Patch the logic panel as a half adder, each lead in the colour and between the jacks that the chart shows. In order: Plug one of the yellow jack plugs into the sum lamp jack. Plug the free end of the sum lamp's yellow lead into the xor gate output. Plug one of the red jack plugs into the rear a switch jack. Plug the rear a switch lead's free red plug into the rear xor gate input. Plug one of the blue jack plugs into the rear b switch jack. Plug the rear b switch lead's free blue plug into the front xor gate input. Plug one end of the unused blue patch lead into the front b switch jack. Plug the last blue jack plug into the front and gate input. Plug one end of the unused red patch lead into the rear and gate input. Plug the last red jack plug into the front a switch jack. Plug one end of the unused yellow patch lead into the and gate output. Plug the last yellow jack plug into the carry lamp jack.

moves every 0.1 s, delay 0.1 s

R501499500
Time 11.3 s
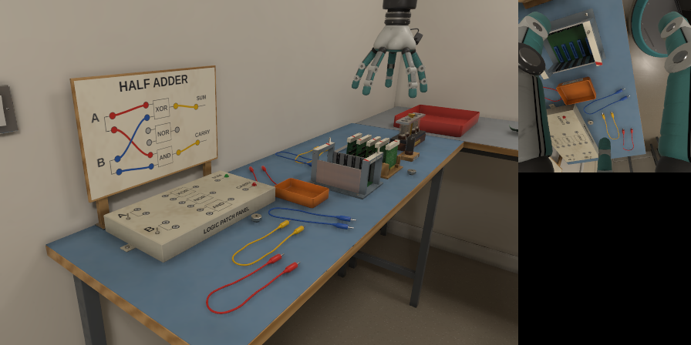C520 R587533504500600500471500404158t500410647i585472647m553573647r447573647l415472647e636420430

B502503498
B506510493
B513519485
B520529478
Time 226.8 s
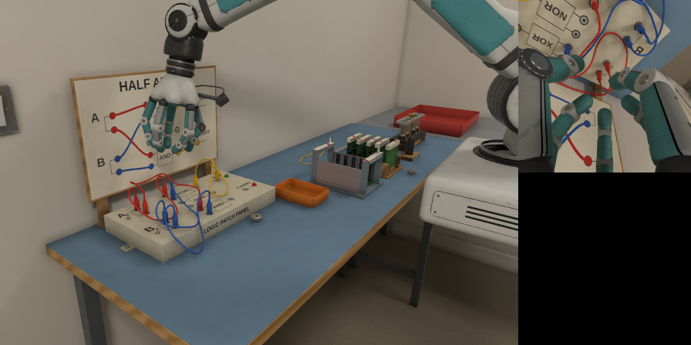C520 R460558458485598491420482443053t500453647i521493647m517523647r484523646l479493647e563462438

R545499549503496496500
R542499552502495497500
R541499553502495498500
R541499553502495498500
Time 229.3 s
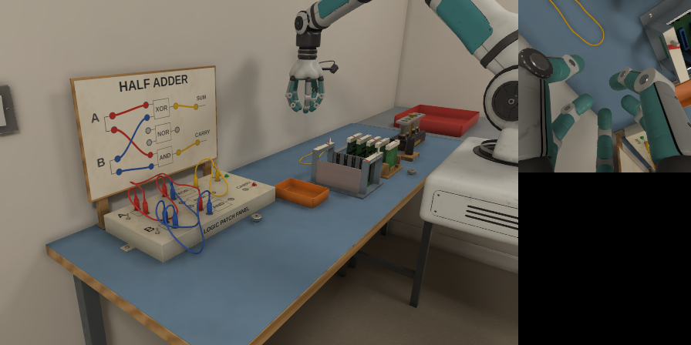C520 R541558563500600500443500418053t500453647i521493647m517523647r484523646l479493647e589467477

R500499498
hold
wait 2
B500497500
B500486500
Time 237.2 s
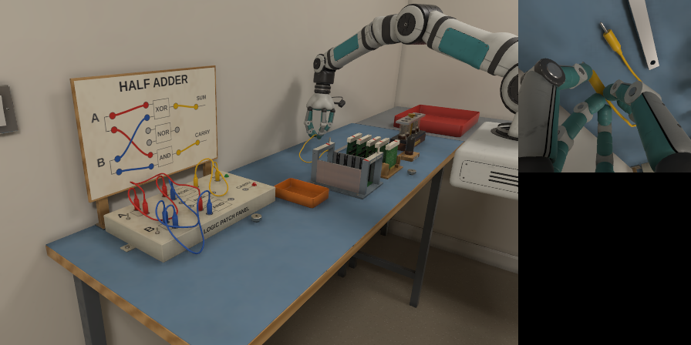C520 R559591605493599486454485412033t500467651i508501645m512517648r488516648l492501645e611495530

Rt500518499m494492499r506492499
Rt500518498m494491498r506492499l514499492
Rt500521494i485501490
Rt500525490r503494498
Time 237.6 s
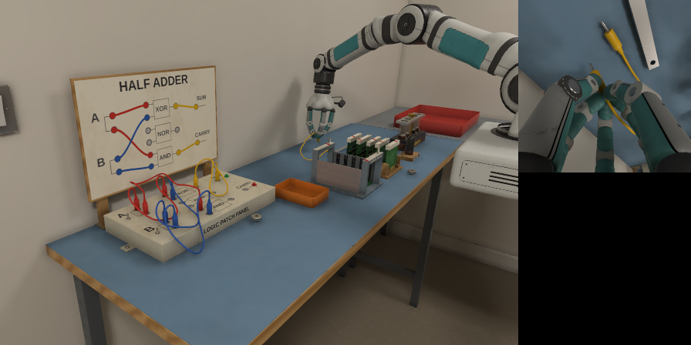C520 R559591605493599486454485412011t500486650i506499644m507511649r493511649l494498644e611495530

hold
Rm495493495r504492495
Rm495492495
hold
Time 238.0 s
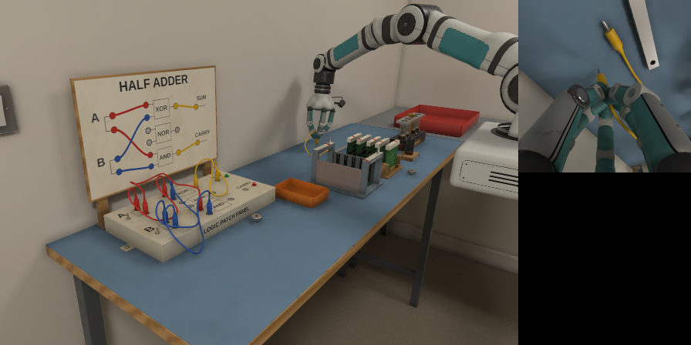C520 R559591605493599486454485412007t500492649i505501643m507511649r493512649l495501644e611495530

hold
Rr503491496
hold
R501496499
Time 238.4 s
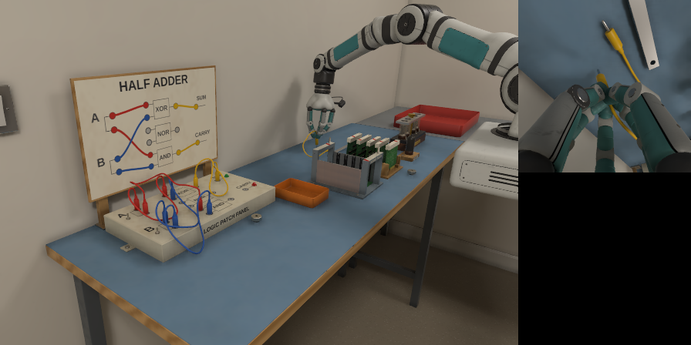C520 R559591605493599486454485412007t500492649i505501643m507511649r493511649l494501644e611495530

R501492499501500500500
R501486499502500499500
R500481498502500499500
R501476498503500499500
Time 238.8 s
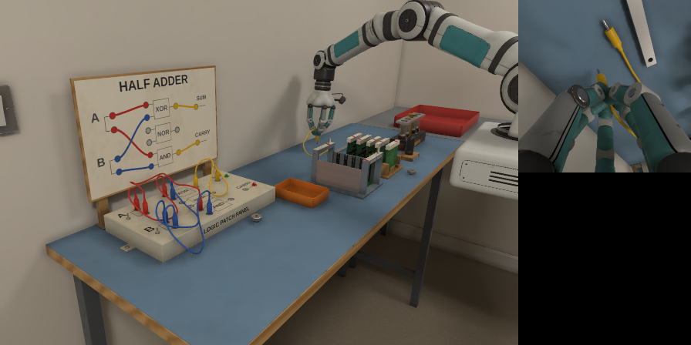C520 R559586605494599488454487412007t500492649i505501643m507510649r493511649l494501644e611491528

R501471499504500499500
R502465498504500499500
R502460497504501500500
R502453497505501500500
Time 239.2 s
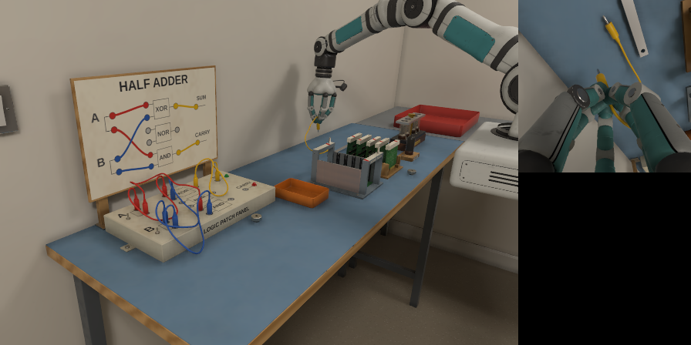C520 R560572605495600494454493412007t500492649i505501643m507510649r493511649l494501644e613481523

R502448497506501500500
R503443497507502501500
R504438496508502502500
R504433496508502503500
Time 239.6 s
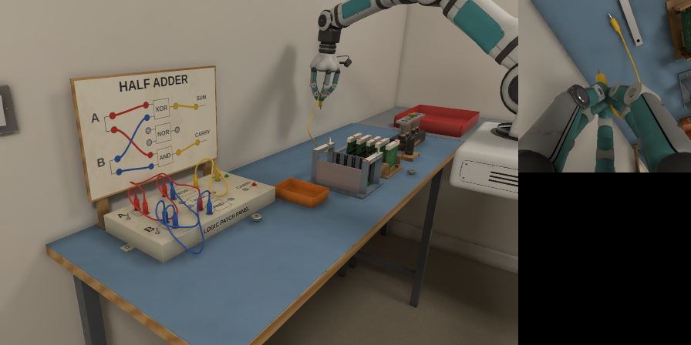C520 R561549604493600505452501413007t500492649i505501643m507510649r493511649l494501644e617468515

R503431495508502503500
R502434493508503503500
R501438491508503504500
R499443487506503505500
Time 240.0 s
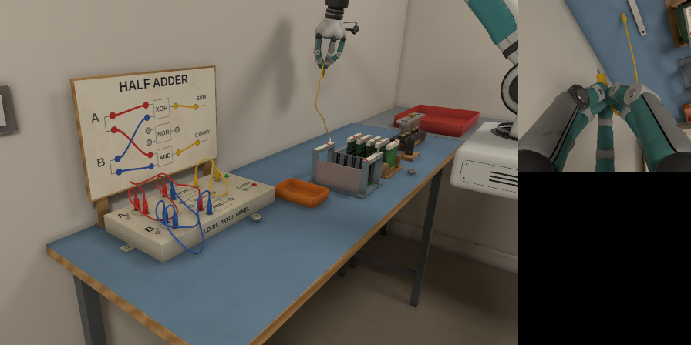C520 R561521602488598518448509415007t500492649i505501643m507510649r493511649l494501644e623456504

R497447482505503505500
R494454477504503505500
R491459473503503505500
R488465469502503505500
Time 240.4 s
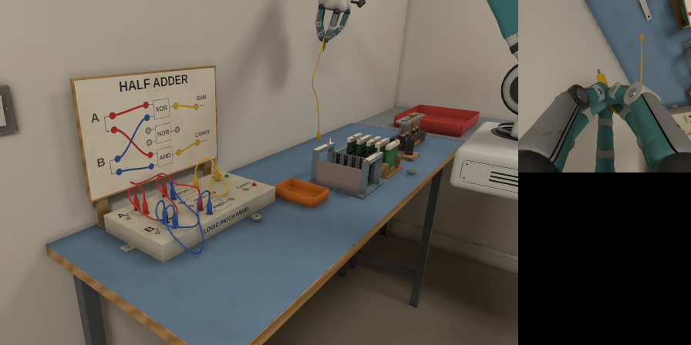C520 R558501593482595524443510418007t500492649i505501643m507510649r493511649l494501644e627449494

R486470465501503504500
R483475461500503504500
R480481457499502503500
R477487452498502503500
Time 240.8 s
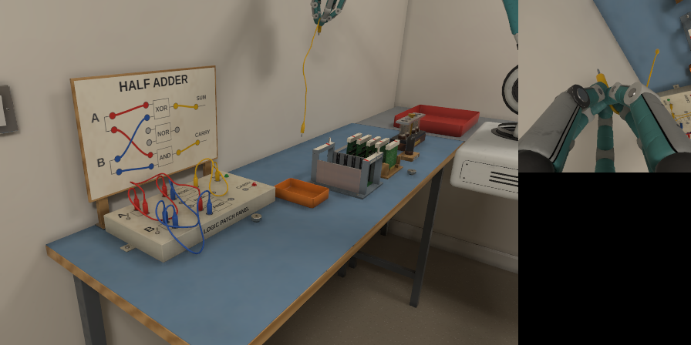C520 R551490577478594526440508421007t500492649i505501643m507510649r493511649l494501644e630444483

R475492448496502503500
R474496445495502502500
R473498444495502502500
R474499443495502502500
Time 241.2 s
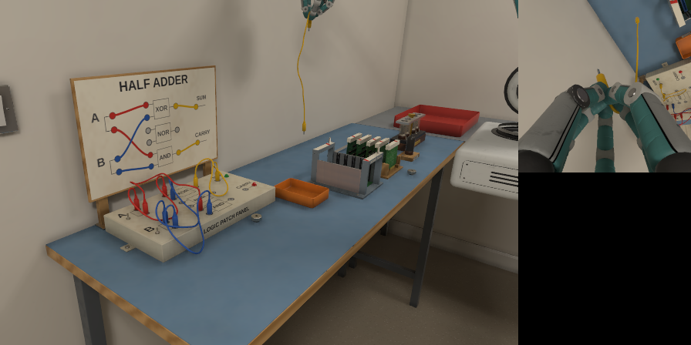C520 R539488553476595522437502423007t500492649i505501643m507510649r493511649l494501644e632441475

R476500442495502502500
R479501442495502501500
R482501442495502500500
R486501443495502500500
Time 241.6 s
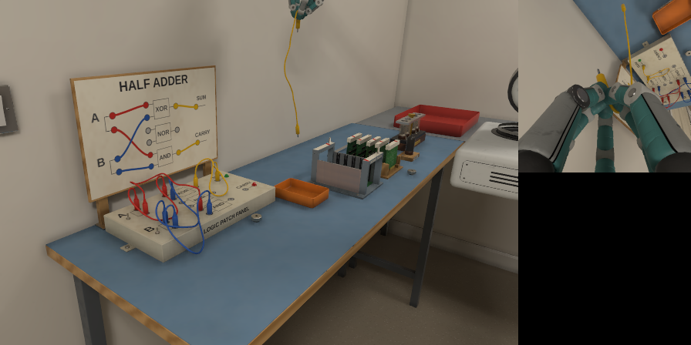C520 R529489528475595517434496425007t500492649i505501643m507510649r493511649l494501644e633440468

R489502442495502500500
R492503441495501500500
R495503441496501500500
R498504441496502499500
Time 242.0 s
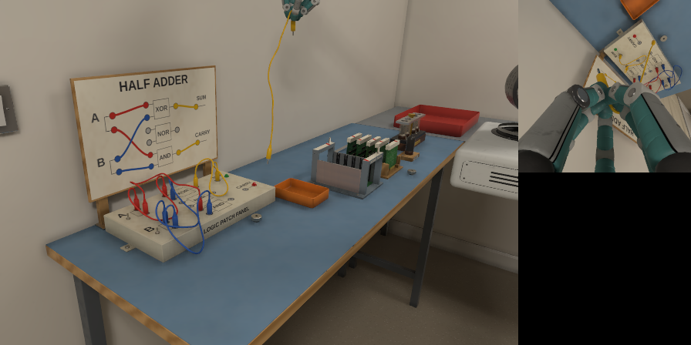C520 R525490503476596512432492427007t500492649i505501643m507511649r493511649l494501644e636438463

R500504441495502498500
R503505440495501498500
R506506440496501498500
R509507441496501497500
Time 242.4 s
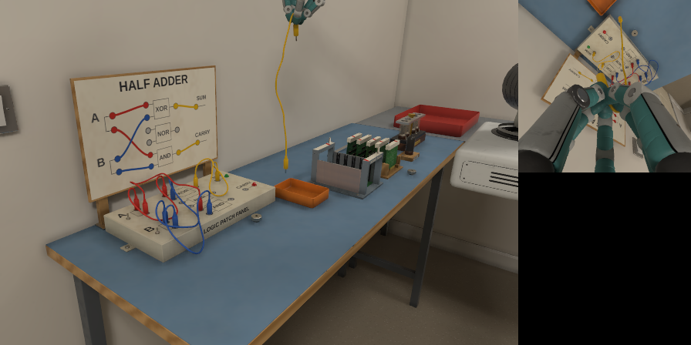C520 R525493477479598507430490429007t500492649i505501643m507511649r493511649l494501644e640438459

R509507443496501497500
R508509447496501497500
R507511451496501497500
R506514457497501497500
